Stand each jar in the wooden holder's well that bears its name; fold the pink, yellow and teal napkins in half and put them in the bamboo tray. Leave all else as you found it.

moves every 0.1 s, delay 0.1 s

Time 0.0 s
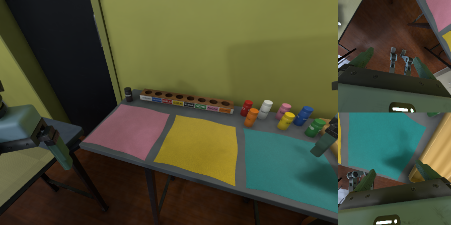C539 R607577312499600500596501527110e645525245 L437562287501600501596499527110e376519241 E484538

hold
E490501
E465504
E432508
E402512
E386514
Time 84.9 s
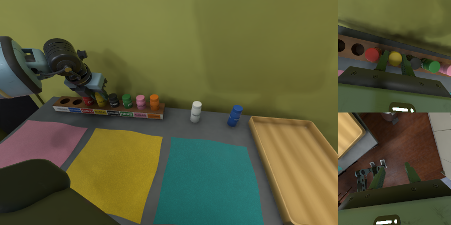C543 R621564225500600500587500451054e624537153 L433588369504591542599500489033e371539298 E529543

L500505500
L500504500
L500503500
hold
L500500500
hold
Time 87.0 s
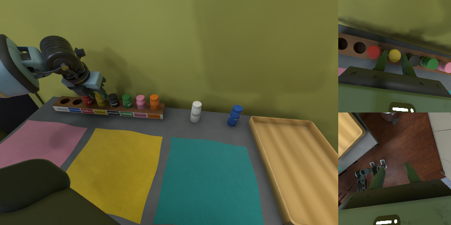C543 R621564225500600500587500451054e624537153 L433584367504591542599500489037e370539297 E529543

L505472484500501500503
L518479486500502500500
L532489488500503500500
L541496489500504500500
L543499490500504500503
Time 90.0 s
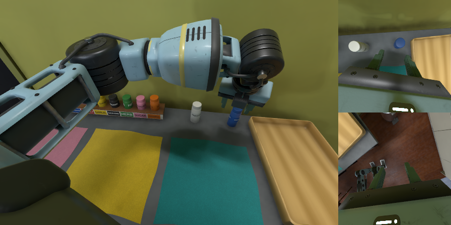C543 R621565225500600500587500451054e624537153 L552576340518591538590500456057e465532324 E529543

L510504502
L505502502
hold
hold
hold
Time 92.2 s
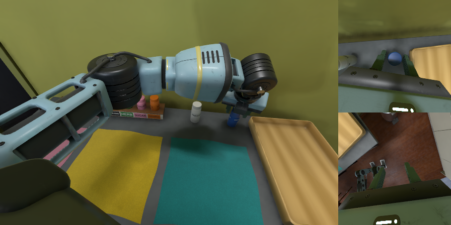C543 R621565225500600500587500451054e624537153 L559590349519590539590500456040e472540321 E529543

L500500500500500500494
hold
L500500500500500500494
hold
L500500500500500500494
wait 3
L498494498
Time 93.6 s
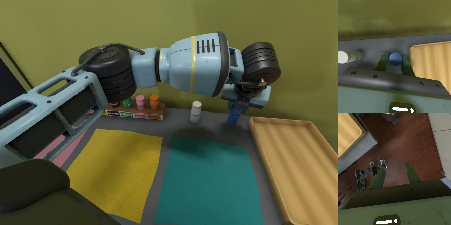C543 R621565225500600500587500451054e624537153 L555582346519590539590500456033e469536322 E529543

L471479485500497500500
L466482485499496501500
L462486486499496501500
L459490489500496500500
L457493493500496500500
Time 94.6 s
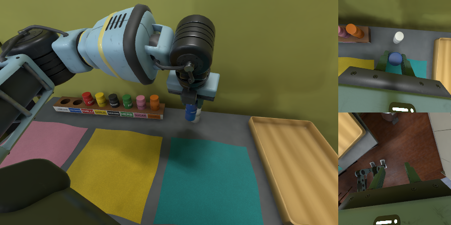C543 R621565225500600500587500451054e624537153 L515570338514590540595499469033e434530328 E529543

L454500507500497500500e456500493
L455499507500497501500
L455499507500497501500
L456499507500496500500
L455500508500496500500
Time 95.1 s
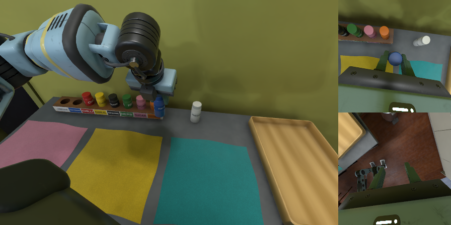C543 R621565225500600500587500451054e624537153 L490569342511590541597500474033e411531324 E529543

L455500507500497500500
L454500507500497500500
L455499507500496500500
L456499507499496500500
L455499507499497501500
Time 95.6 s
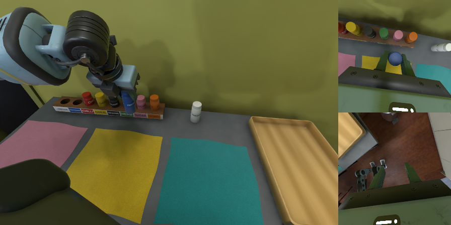C543 R621565225500600500587500451054e624537153 L466569346509590542598499481033e388534314 E529543

L455499507500497501500
L455499507500496500500
L456500508500497500500
L455500509500497500500
L456499510
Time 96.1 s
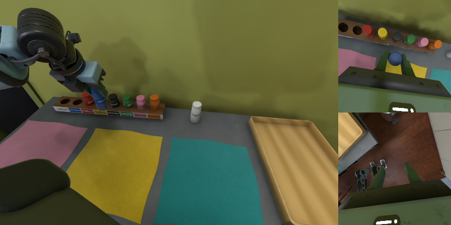C543 R621565225500600500587500451054e624537153 L442569350506591542599500486033e371537298 E529543

L456499511500498500500
L457500513e484505475
L457500515e487505478
L458499516e490504482
L461499517e493503486
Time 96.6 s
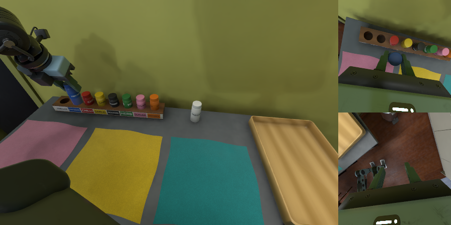C543 R621564225500600500587500451054e624537153 L418568356505591542599500489033e362538283 E529543

L469502520e497502494
L480505523e501500504
L492508524e505499510
L500511522
L503513515
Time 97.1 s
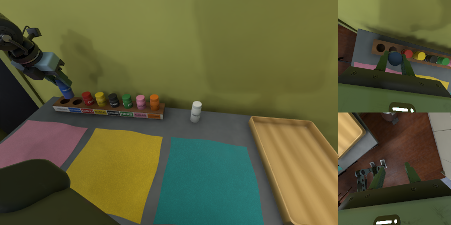C543 R621564225500600500587500451054e624537153 L406571368505591542599500489033e361539282 E529543

L502513509
L501512504
L500510501
L500506500
hold
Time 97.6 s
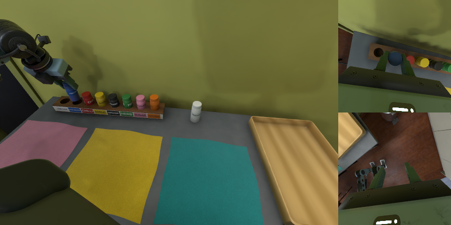C543 R621564225500600500587500451054e624537153 L407578371505591542599500489033e363539285 E529543

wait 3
L500500500
L500501500
L500503500
L500504500
L500504500
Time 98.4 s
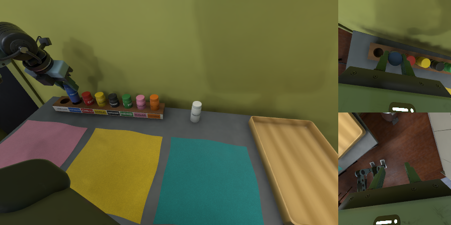C543 R621564225500600500587500451054e624537153 L407579371505591542599500489033e363539285 E529543

L500505500
L500505500
L500505500
L500505500
L500505500
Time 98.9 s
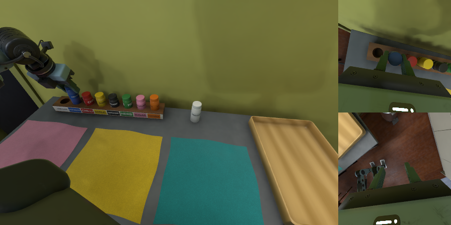C543 R621564225500600500587500451054e624537153 L407582372505591542599500489033e363539284 E529543

L500505500
L500505500
L500505500
L500505500
L501505500
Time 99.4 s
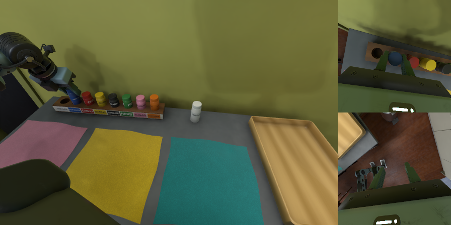C543 R621564225500600500587500451054e624537153 L407585372505591542599500489033e363539284 E529543

L500505500
L500505500
L500505500
L500504499
L500500500
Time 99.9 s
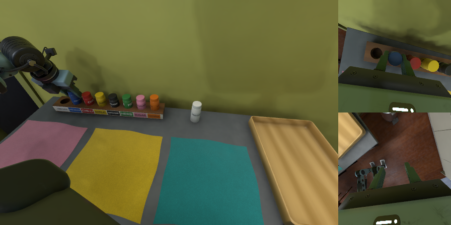C543 R621564225500600500587500451054e624537153 L407587372505590543599500489033e362539284 E529543

hold
hold
hold
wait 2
L500500500500500500510
L500500500500500499504
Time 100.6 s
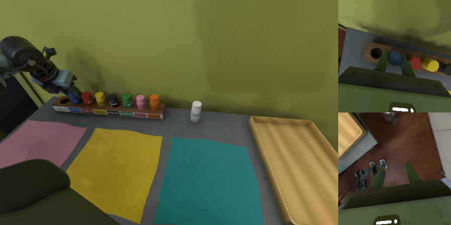C543 R621564225500600500587500451054e624537153 L407587372505591542599500489033e363539284 E529543

hold
hold
hold
hold
L500495497
L500488495
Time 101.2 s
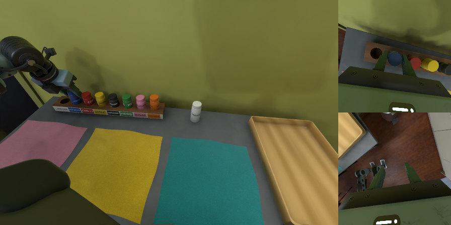C543 R621564225500600500587500451054e624537153 L407586371505591542599499489037e362539284 E529543

L499481492
L499477489500500501503
L501472486
L506471485
L518480486500501500500
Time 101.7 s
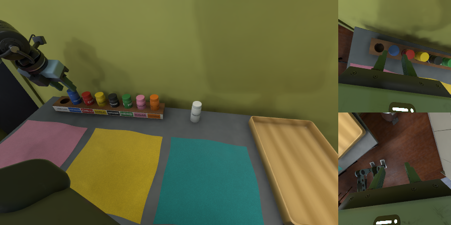C543 R621564225500600500587500451054e624537153 L407574366505590543599500489040e361538281 E529543

L532490489500502500503
L541497492500503500500
L544499492500503500500
L545500492500503500500
L545500492500503500503
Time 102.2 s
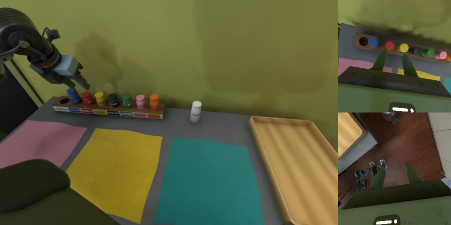C543 R621564225500600500587500451054e624537153 L426570360506590543599500485043e364537288 E529543

L545500492500503500500
L545501492499503500500
Re500500501 L545500492499503500500e524496528
L545500492500503500503e527494528
L545499492
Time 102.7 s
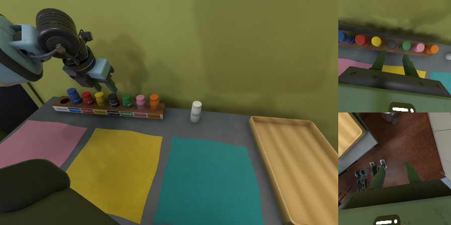C543 R621564225500600500587500451054e624537153 L450570356509591541598500479049e375537302 E529543

L545500491500503500500
L545500492500503500500
L544500492500503500504
L545500492500503500500
L544500492500503500500e537496520
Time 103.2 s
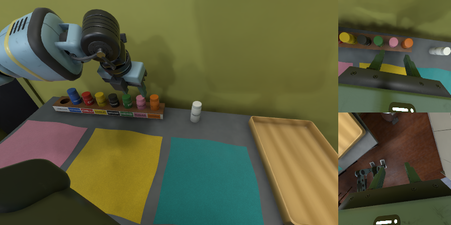C543 R621564225500600500587500451054e624537153 L474570352510591541597500475053e393535316 E529543

L545500492500503500500e538495518
L545499492500503500503e540495516
L544500492500503500500e539495513
Re500500500 L544501492
L542504494500502499500
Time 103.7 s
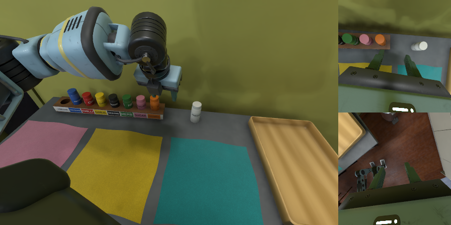C543 R621565225500600500587500451054e624537153 L499571348512591540595501470056e414534326 E529543

L537507496
L532507499
L527510500500501500500
L522511501
L518510502
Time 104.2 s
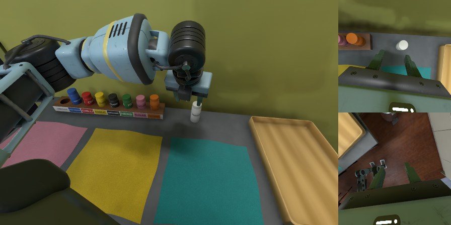C543 R621564225500600500587500451054e624537153 L516574346513591540595500468056e432535329 E529543

L514508502
L510506501
L505503500
hold
hold
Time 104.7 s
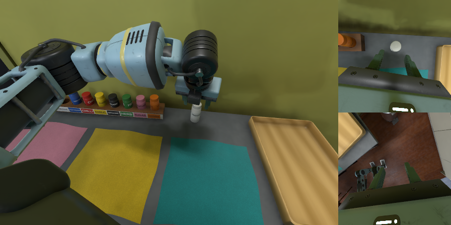C543 R621564225500600500587500451054e624537153 L522578347513591540595500468056e439536329 E529543

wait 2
L501504503
L503509507500500500496
L504513510
L505515512500500500496
L504516511
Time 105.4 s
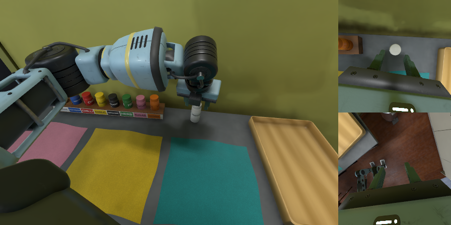C543 R621564225500600500587500451054e624537153 L523582350513591540595500467048e439538329 E529543

L503516510
L503513508
L502509505
L501505502
L500502501500501499497
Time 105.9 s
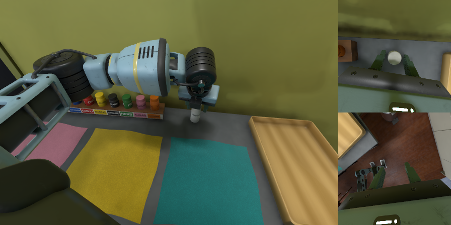C543 R621564225500600500587500451054e624537153 L525589354513591540595500468048e441541329 E529543

L500500500
L500500500500500500500
hold
hold
hold
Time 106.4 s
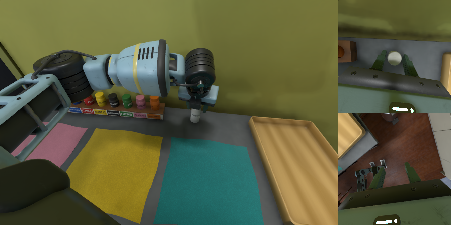C543 R621564225500600500587500451054e624537153 L525589354514591540594500467045e441542329 E529543

L500500500500500500494
hold
L500500500500500500494
L500500500500500500494
hold
L500500500500500500494
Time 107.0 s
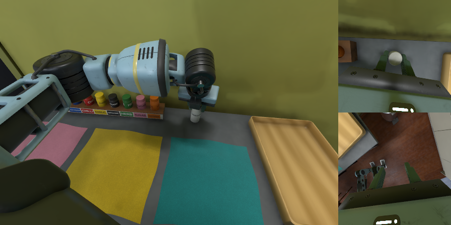C543 R621564225500600500587500451054e624537153 L525589354514591540594500467034e441542329 E529543

hold
L500500500500500500494
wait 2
L498494498
L496488495
L494482493
L490479491
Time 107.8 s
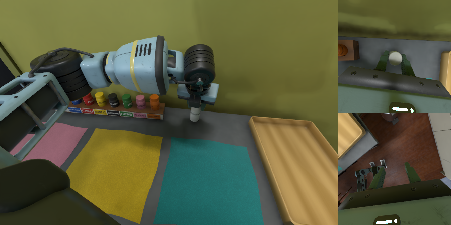C543 R621564225500600500587500451054e624537153 L524586353514591540594500467033e440541329 E529543

L484476489500499500500
L478476487500498500500e481484499
L471479486500498500500e476486498
L466483485500497500500
L461487487500497500500
